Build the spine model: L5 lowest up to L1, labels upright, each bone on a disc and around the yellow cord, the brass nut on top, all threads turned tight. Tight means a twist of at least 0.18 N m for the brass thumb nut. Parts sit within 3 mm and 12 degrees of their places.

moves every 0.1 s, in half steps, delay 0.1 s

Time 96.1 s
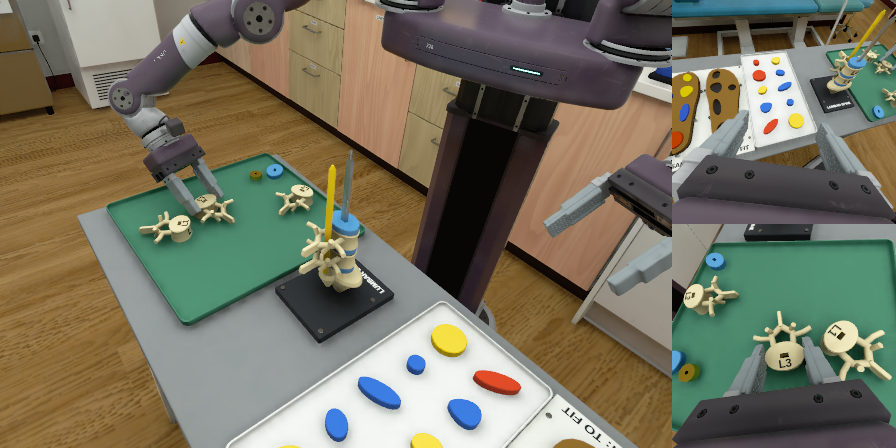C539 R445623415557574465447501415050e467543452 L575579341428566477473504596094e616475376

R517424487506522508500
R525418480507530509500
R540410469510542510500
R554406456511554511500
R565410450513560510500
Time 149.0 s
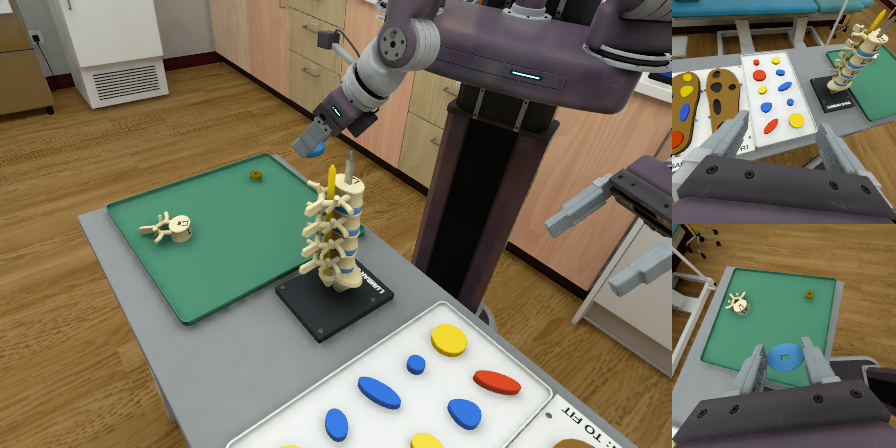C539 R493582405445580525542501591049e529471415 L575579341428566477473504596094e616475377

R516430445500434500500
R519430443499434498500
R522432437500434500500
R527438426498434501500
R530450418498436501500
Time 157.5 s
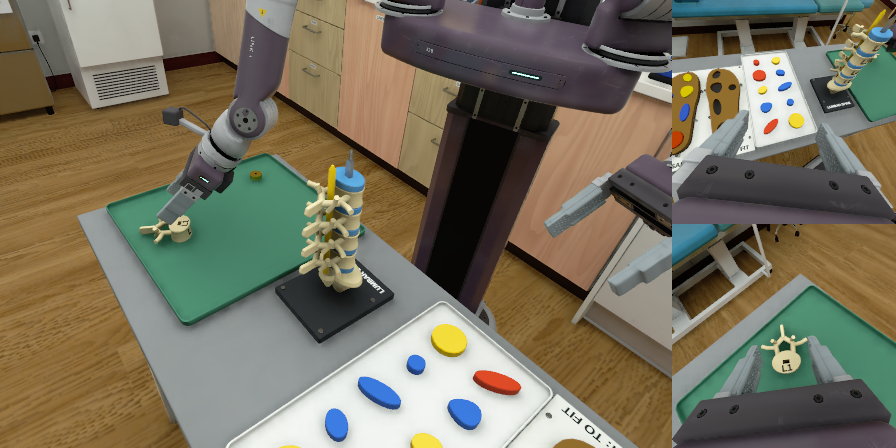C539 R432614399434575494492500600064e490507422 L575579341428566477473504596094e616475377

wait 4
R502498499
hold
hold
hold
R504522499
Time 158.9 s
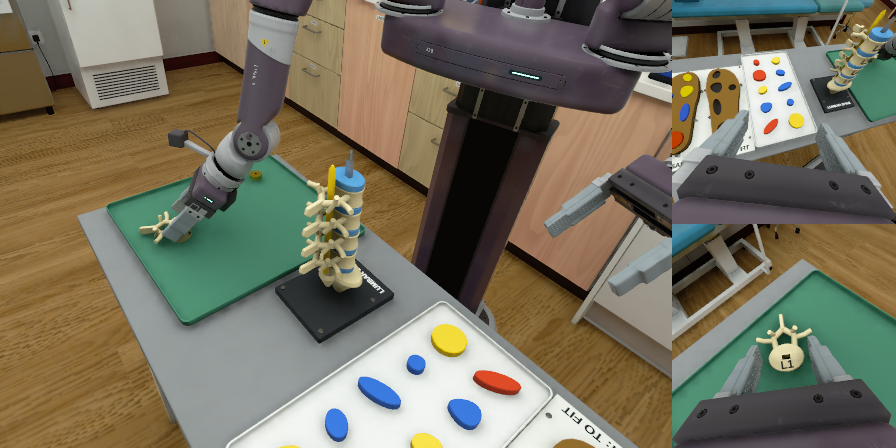C539 R433625398434575494492500600064e490518421 L575579341428566477473504596094e616475377

R501498502
hold
R501498502499500498479
R501498502
hold
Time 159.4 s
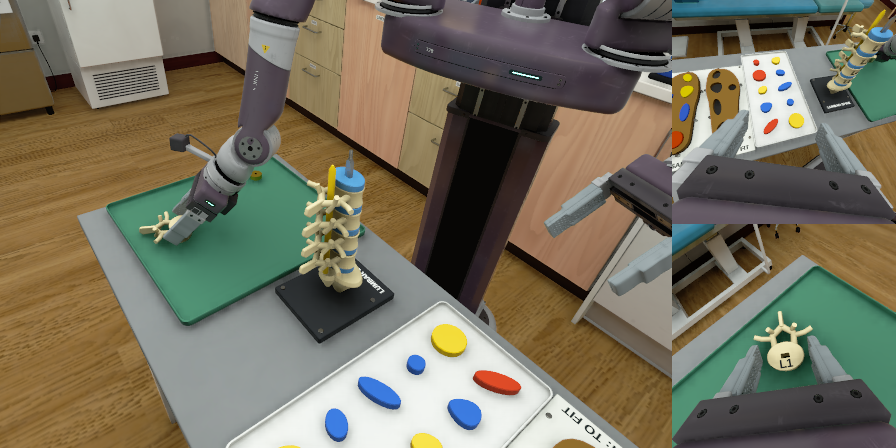C539 R433625398434575494492501600062e490517421 L575579341428566477473504596094e616475377

hold
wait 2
R501476502
R504448499498498501500
R515418493500494500500
R531398488501490502500
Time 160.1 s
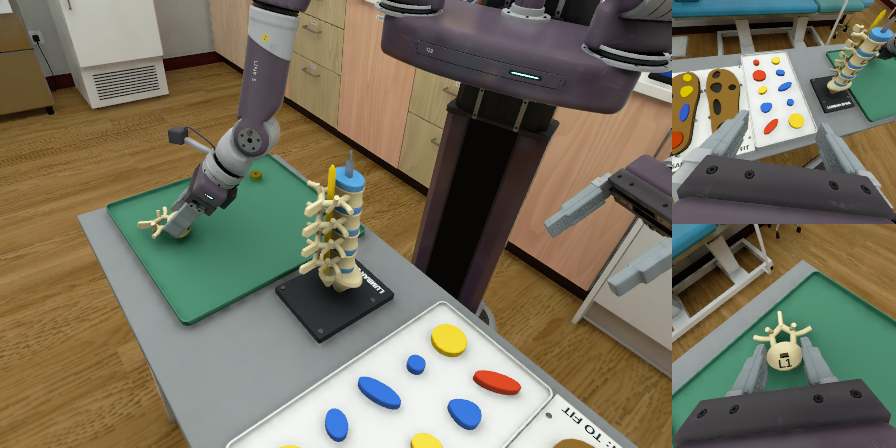C539 R434618398434575492490502600046e491508422 L575579341428566477473504596094e616475377

R553392480501486502500
R568396473500482500500
R578404467502480499500
R584410465502478499500
R589414464500478500500
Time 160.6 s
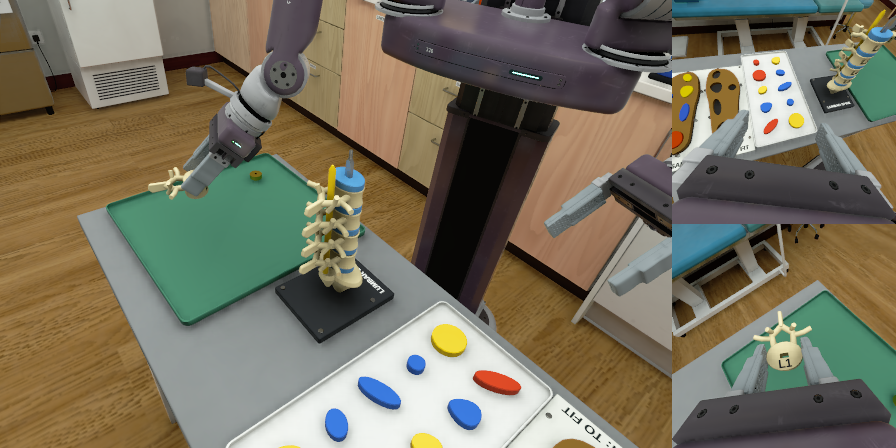C539 R451591391435574483475501597046e506482424 L575579341428566477473504596094e616475377

R590414463500478500500
R592414462499476498500
R593414463499476498500
R593416463502478499500
R595420462502478499500
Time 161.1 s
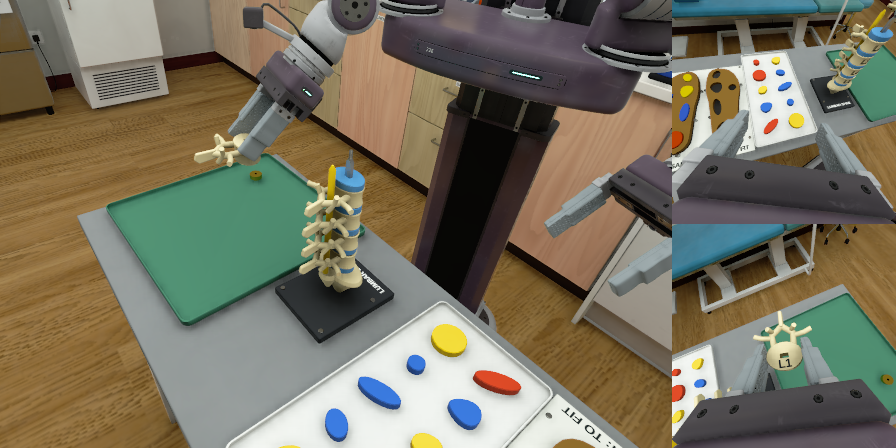C539 R475568381440574469455501589046e523463431 L575579341428566477473504596094e616475377

R599430459500478500500
R605442456499480498500
R602468462500484497500
R590492466500486500500e538494481 Le501500502
R564510475
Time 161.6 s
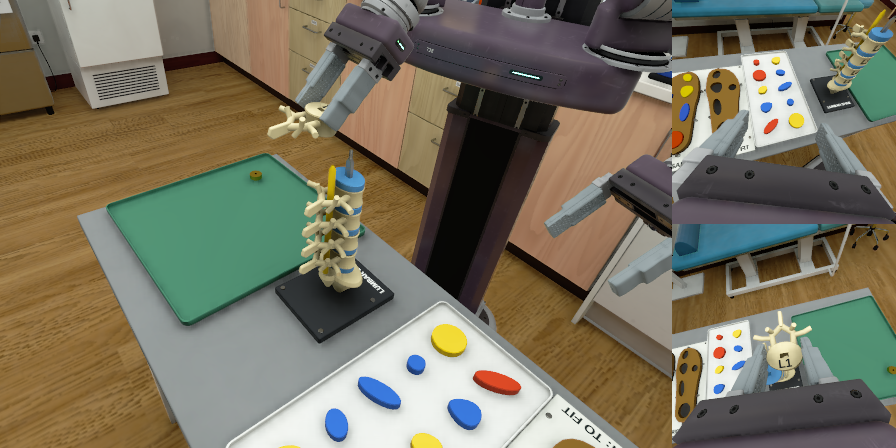C539 R499554371446574460442501581046e533455434 L575579341428566477473504596094e616475377

R539516485499496498500
R518512497
R506502501
hold
hold
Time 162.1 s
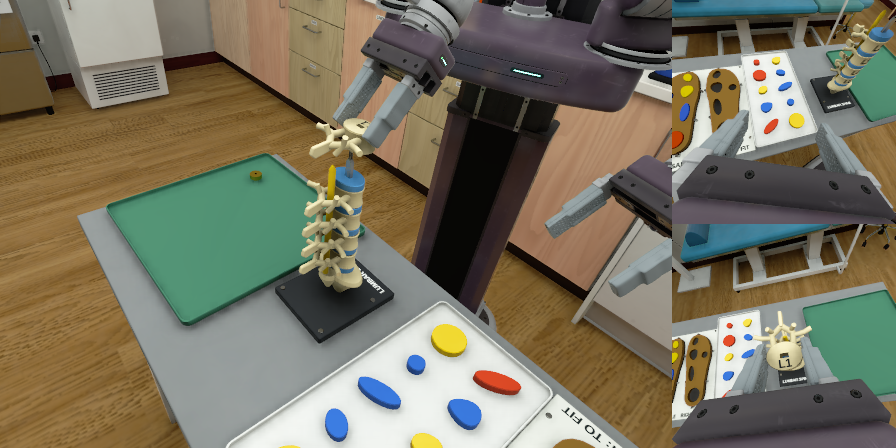C539 R508557367448575458439501579046e538456430 L575579341428566477473504596094e616476377

hold
hold
R496500501
R493500498
R490500497
R490502497
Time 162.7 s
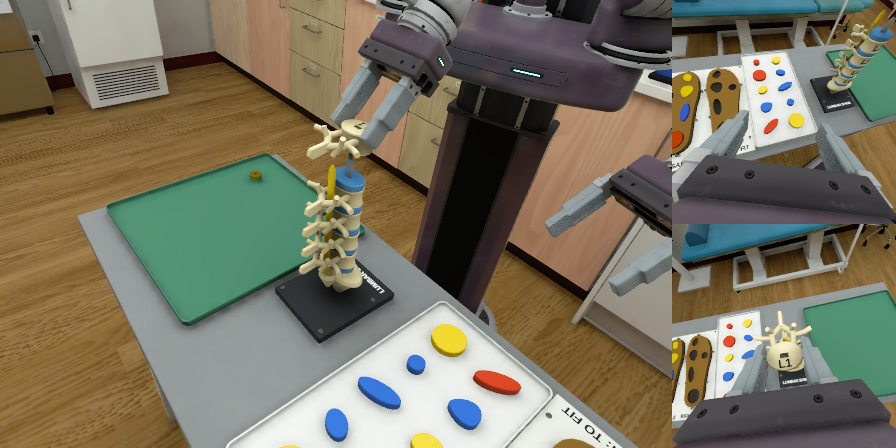C539 R507557367448575458439501579046e537456429 L575579341428566477473504596094e616476377

R493504498
R497506500500500500500
R498508501
R500510503
R500506503
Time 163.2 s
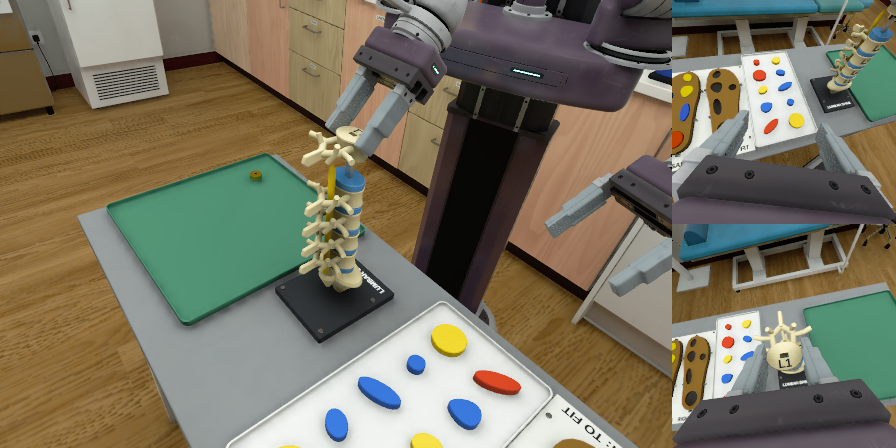C539 R506559366448575459439501579046e537458428 L575579341428566477473504596094e616476377

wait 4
R499498506
hold
hold
hold
R500504503
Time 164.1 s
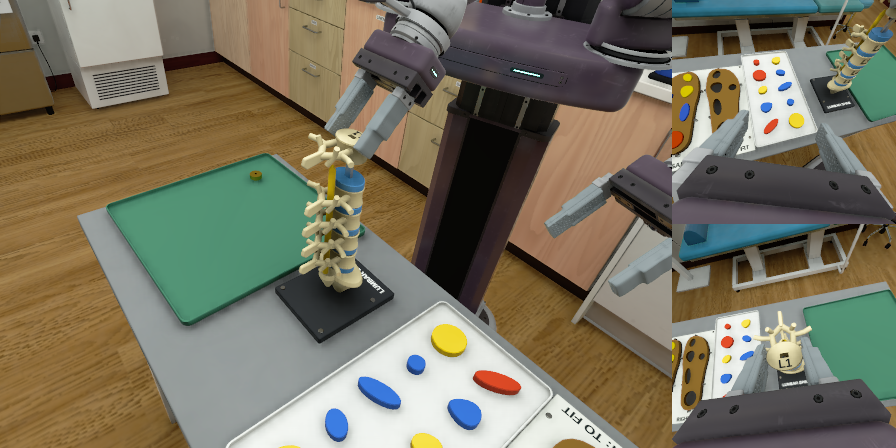C539 R506560366448575458439501579046e537458427 L575579341428566477473504596094e616476377

R500514503
R500522503
R500528503
R498528504
R498522504
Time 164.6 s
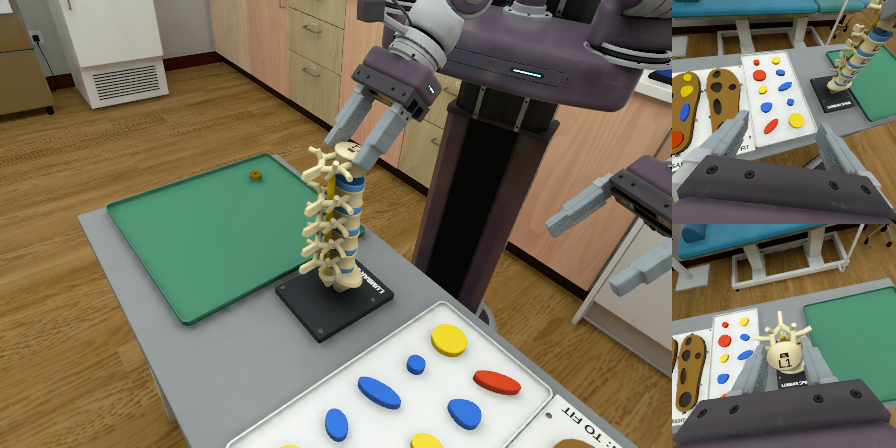C539 R506566366448575458439501579046e537462425 L575579340428566477473504596094e616476377

R500512503
hold
R498504504
hold
hold
R498498501500500500500
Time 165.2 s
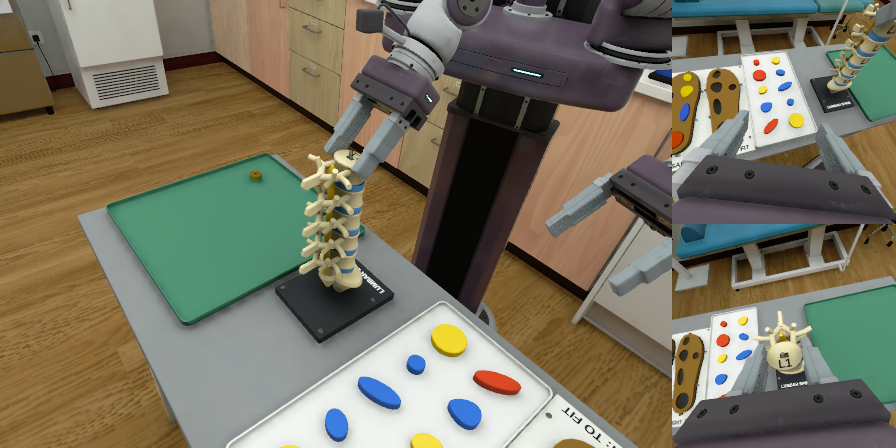C539 R506567366448574458439501579046e537464423 L575579341428566477473504596094e616476377

hold
hold
hold
R500498503
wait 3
R500498503500500500515
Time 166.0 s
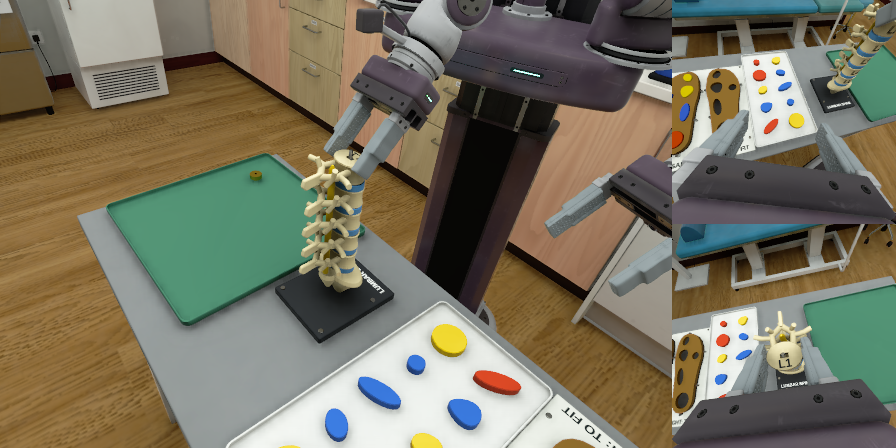C539 R506567366448575458439501579046e537464424 L575579341428566477473504596094e616476377

hold
hold
hold
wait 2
R516492518500500500497
R532486538
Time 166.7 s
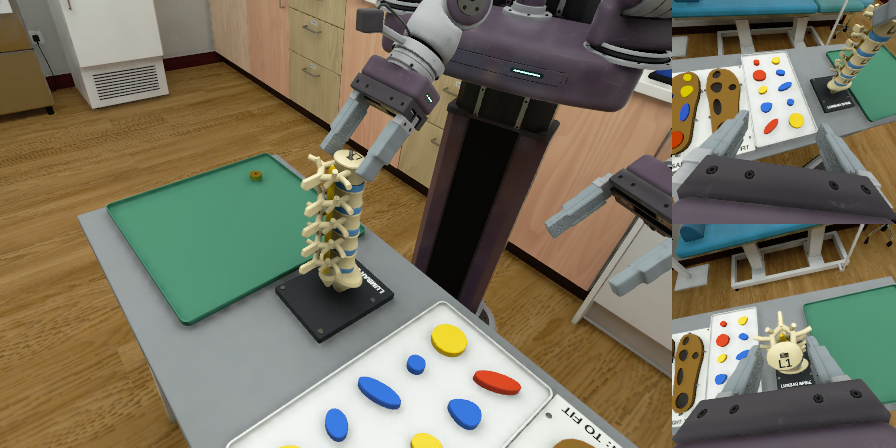C539 R507567367448575459439501579058e537463424 L575579340428566477473504596094e616476377

R532490574500508500500
R515500602502518499500
R477524611502526499500
R441544606502530499500
R423556603502532499500
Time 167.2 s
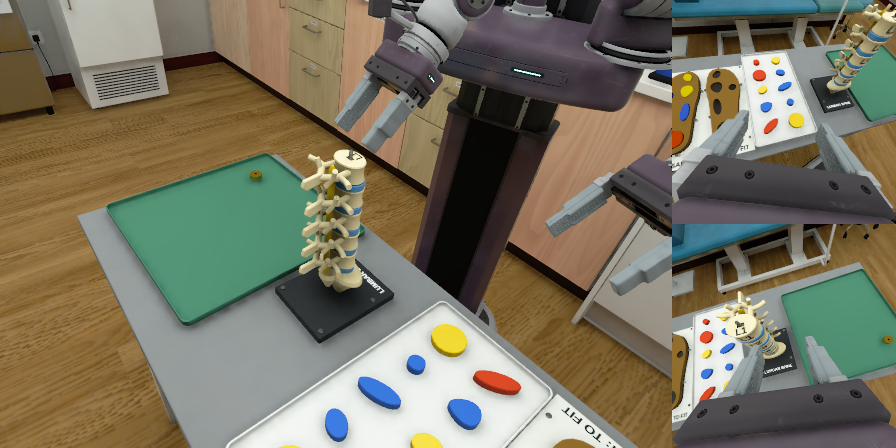C539 R508569388443575466450501587058e540460431 L576579341428566477473504596094e616476377

R419558601502532499500
R420558602502534499500
R423556603500536500500
R424556604500536500500
R424556604502536499500
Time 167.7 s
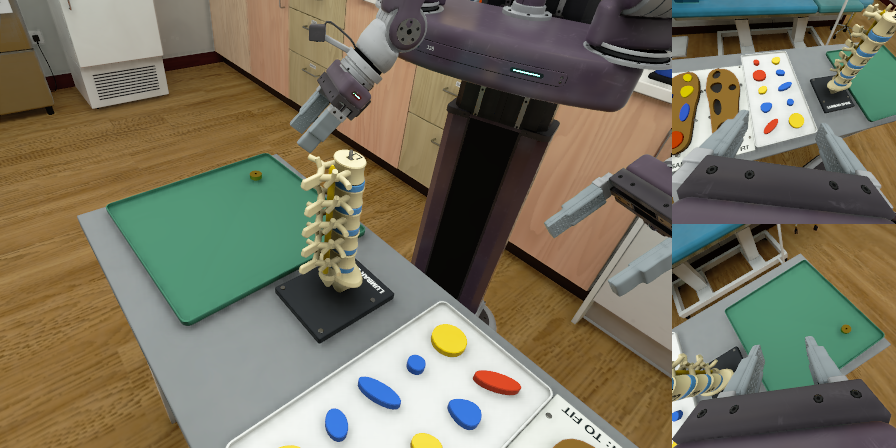C539 R485586417437576487482501598058e524474431 L575579341428566477473504596094e616476377

R423556603502534499500
R424558601500534500500
R426562600500532500500
R433564593500530500500
R448570573500524500500
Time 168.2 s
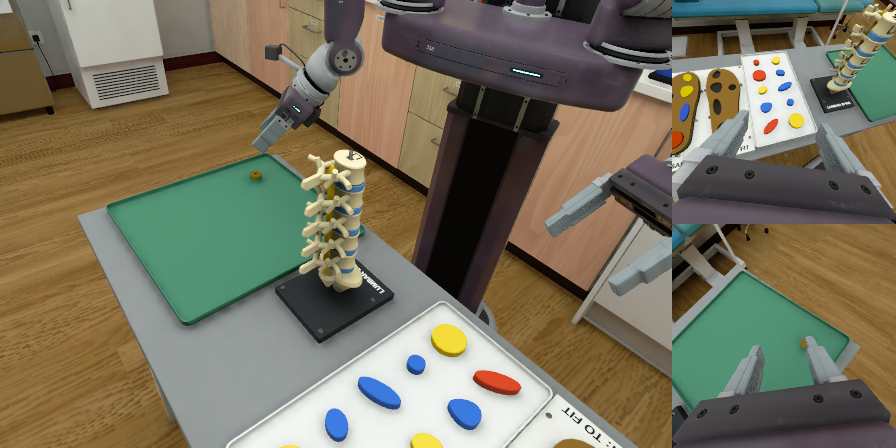C539 R466601440437577505509501600058e507486437 L575579341428566477473504596094e616476377

R465570550500518500500
R484558528501512502500
R496542511501506502500
R502522503
hold
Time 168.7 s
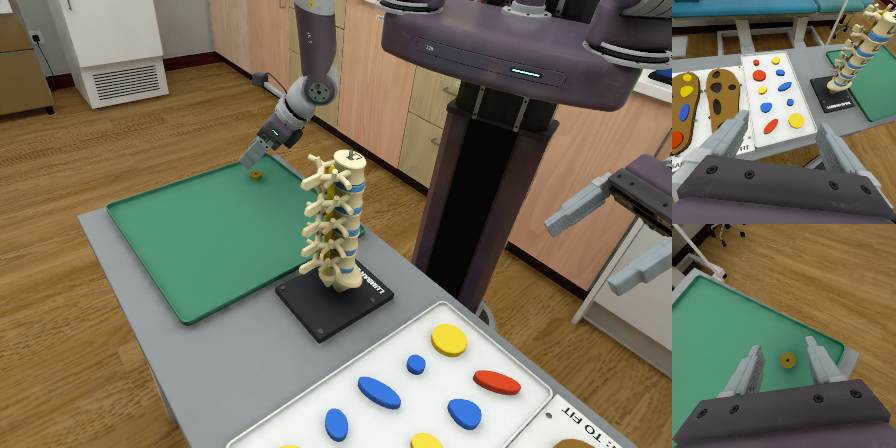C539 R460616449438577513521500598058e496502441 L575579341428566477473504596094e616476377

hold
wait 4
R500498500
hold
R500500500
hold
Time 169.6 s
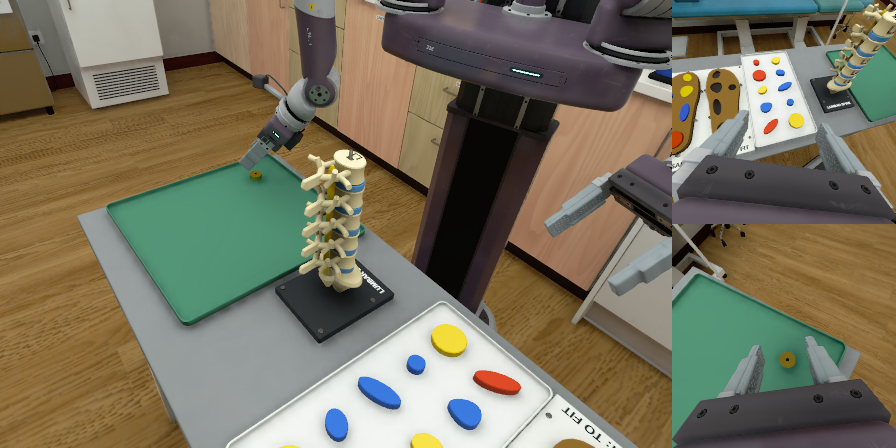C539 R460617449438577513521500598058e496503441 L575579341428566477473504596094e616476377

hold
R503518500500500500484
R503540500
R501546502498502501500
R501538502
R503520500
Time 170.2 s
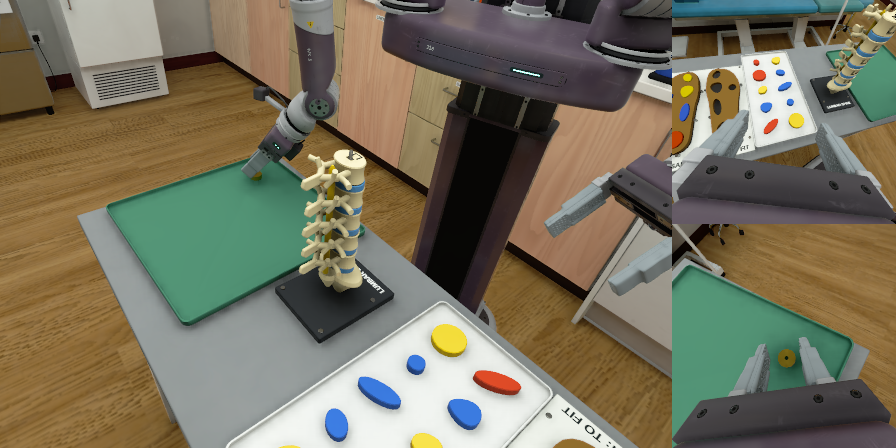C539 R460624449437577513521500598042e495510440 L575579341428566477473504596094e616476377

R503506500
hold
hold
R500498503499500498479
hold
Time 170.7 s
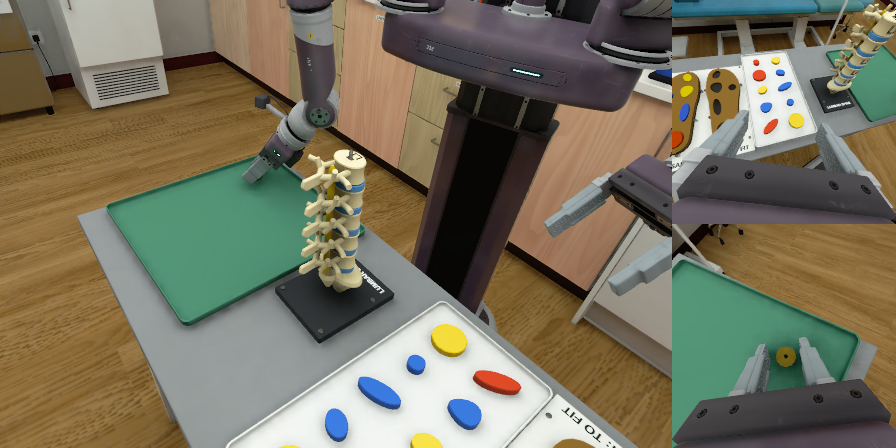C539 R460627449437577513522501598042e495513440 L575579341428566477473504596094e616476377

R501498502500500500500
hold
hold
hold
R501476502
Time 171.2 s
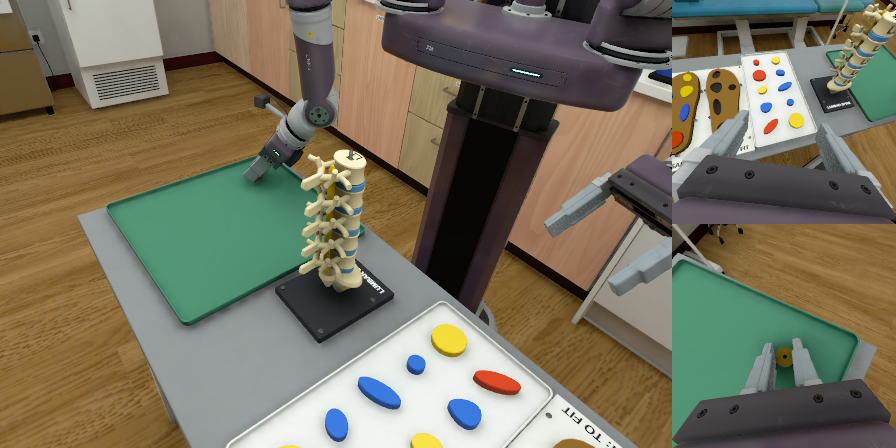C539 R460627449438577513522501598025e495513440 L575579341428566477473504596094e616476377

R502452499500498500500
R509424485500494500500
R518406471500488500500
R528400451500482500500
R537404433501480502500
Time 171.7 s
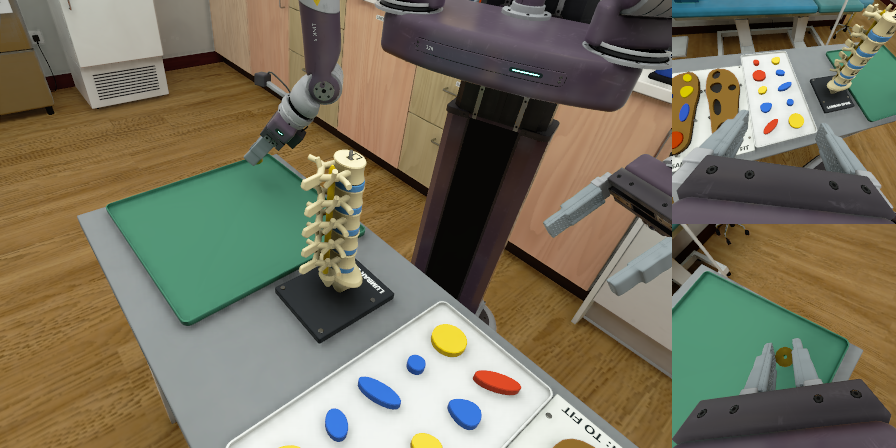C539 R462612446437577510517501599025e499498440 L575579341428566477473504596094e616476377

R546412422501476502500
R548420415500474500500
R548424412499474498500
R552424410499472498500
R552424410500472500500
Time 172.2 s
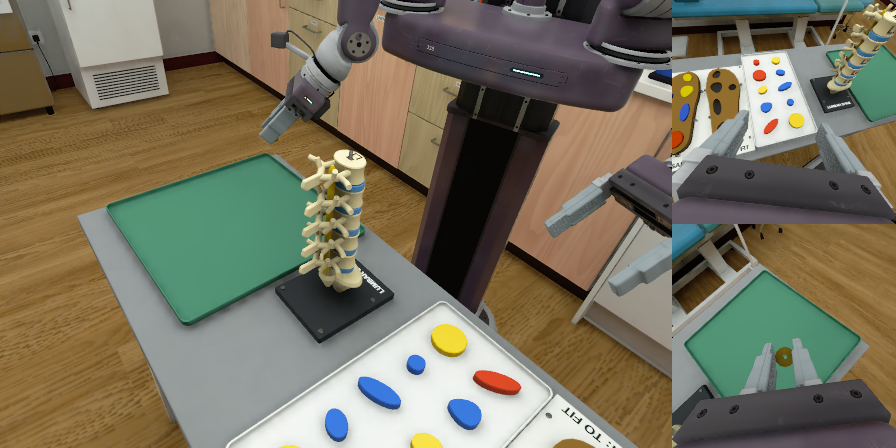C539 R474589425436577496495501600025e515476435 L575579341428566477473504596094e616476377

R551426410500472500500
R553426408499472498500
R551426410499472498500
R555426407500472500500
R556430406500472500500
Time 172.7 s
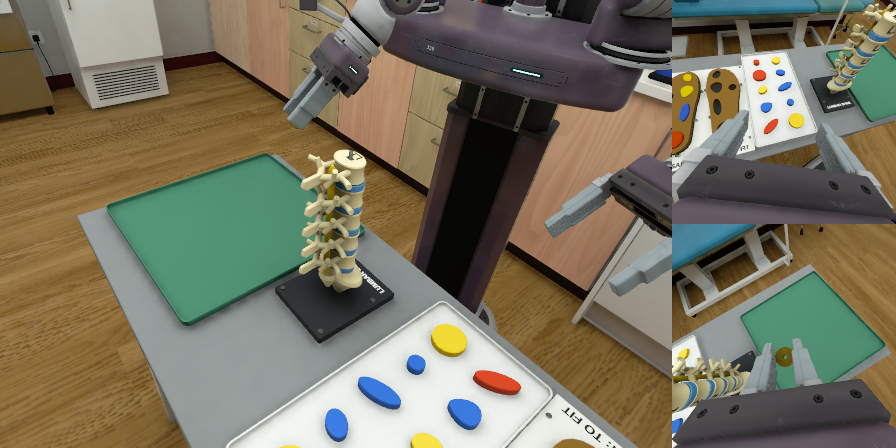C539 R489567399440577479468501595025e530457436 L575579341428566477473504596094e616476377

R558440402499474498500
R560454401499476498500
R556476409499480498500
R547496421497484500500
R533510444
